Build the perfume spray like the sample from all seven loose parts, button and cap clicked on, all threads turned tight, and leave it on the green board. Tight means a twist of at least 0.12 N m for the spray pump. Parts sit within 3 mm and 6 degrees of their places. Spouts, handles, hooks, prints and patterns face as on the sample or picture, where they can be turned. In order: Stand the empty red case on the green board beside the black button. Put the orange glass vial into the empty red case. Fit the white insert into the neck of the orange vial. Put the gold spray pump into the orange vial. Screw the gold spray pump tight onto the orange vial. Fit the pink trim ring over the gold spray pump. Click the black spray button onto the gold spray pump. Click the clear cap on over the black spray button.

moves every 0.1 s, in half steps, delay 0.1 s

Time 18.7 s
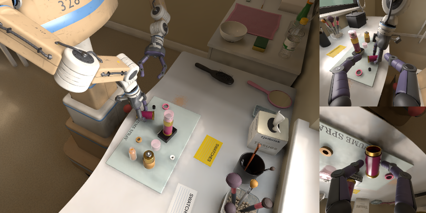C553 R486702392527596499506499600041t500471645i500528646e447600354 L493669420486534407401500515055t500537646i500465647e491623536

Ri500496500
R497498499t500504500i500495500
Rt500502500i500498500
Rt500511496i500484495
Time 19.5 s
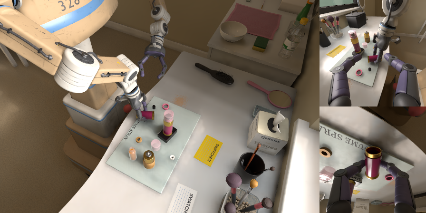C553 R486702392527596499506499600031t500476645i500523646e447600354 L493669420486534407401500515055t500537646i500465647e491623536

R499466498499508504500
R499466498502520512500
R500472500505534522500
R500480500508544531500
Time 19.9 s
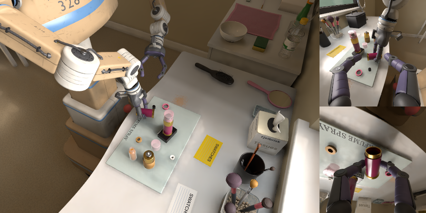C553 R486696392522598498515499599031t500476645i500523646e449597355 L493669420486534407401500515055t500537646i500465647e491623536

R502486499511550534500
R501486497513554534500
R499486496517554532500
R499486496521554531500
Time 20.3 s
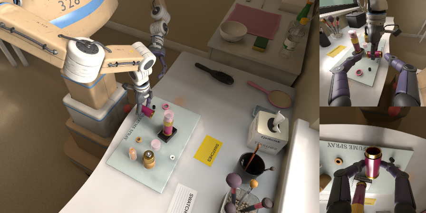C553 R486694392498600503549499587031t500476645i500523646e452597362 L493669420486534407401500515055t500537646i500465647e491623536

R499486496522554529500
R498486494526554527500e510496537
R498486494529554524500e508494523
R497486492530554520500e501502502
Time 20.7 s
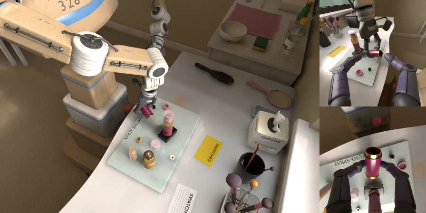C553 R486692392482595524579499562031t500476645i500523646e453597368 L493669420486534407401500515055t500537646i500465647e491623536

R493488492530552515500e491514480
R491492490534552514500e482520464
R491496492535550510500
R490500495534552508500
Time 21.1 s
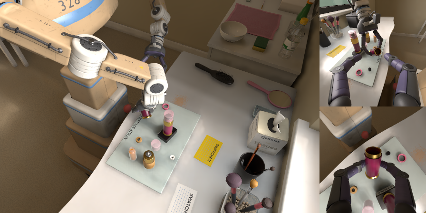C553 R486690391486585550596499529031t500476645i500523646e450600361 L493669420486534407401500515055t500537646i500465647e491623536

R491504497535552505500
R489508497539554502500
R489510497539554498500
R491510497535554493500
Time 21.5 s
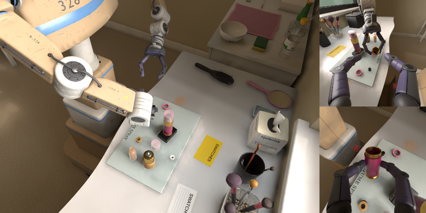C553 R486692391506569572600500491031t500476645i500523646e436612348 L493669420486534407401500515055t500537646i500465647e491623536

R491510497536554488500
R491510499535554486500
R492510501534554482500 L498498501
R492510503530550482500
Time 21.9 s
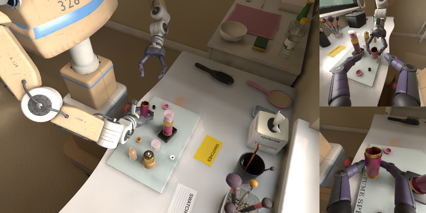C553 R486694391540548578589500454031t500476645i500523646e412626344 L493669420486534407401500515055t500537646i500465647e491623536

R492510503525544481500
R496508506520538483500
R496508506515530487500
R496506506511522490500
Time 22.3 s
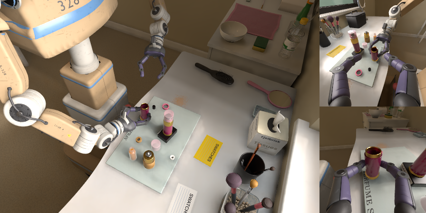C553 R485696390567530568572500430031t500476645i500523646e399634351 L493669420486534407401500515055t500537646i500465647e491623536

R497504503
R499500503501504496500
R498498501499500498500
hold
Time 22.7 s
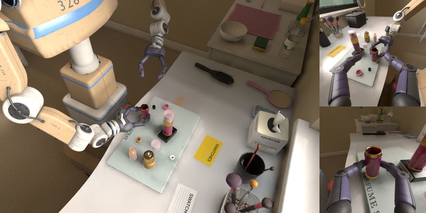C553 R485697390573525564566500425031t500476645i500523646e398635353 L493669420486534407401500515055t500537646i500465647e491623536

hold
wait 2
R499496503
R501496502
R501496502
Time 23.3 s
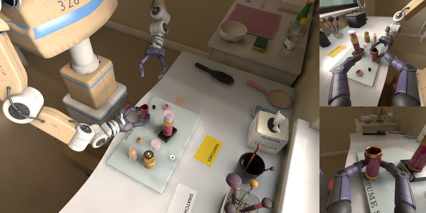C553 R485697391572525565567500425031t500476645i500523646e398635353 L493669420486534407401500515055t500537646i500465647e491623536

hold
hold
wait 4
R498500501
R498504501
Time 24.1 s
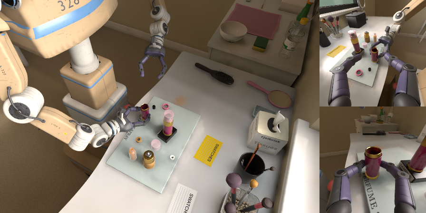C553 R486697391572525565567500425031t500476645i500523646e398635353 L493669420486534407401500515055t500537646i500465647e491623536

R498508501
R498508501
hold
hold
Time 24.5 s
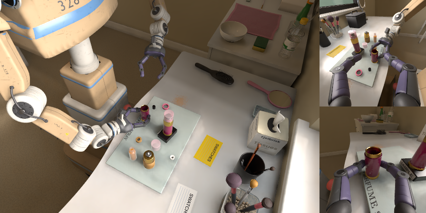C553 R486699391572525565567500425031t500476645i500523646e400635354 L493669420486534407401500515055t500537646i500465647e491623536

hold
Rt500513496i500481494
Rt500499500i500499500
Rt500498500i500502500
Rt500496500i500504500
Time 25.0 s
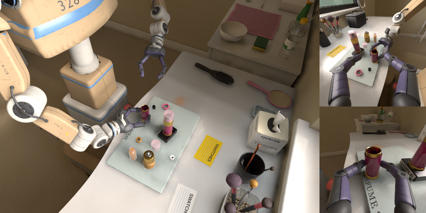C553 R486699391572525565567500425035t500474646i500525646e400635354 L493669420486534407401500515055t500537646i500465647e491623536

Rt500490500i500510500
Rt500489500i500512500
Rt500492500i500509500
Rt500497500i500504500
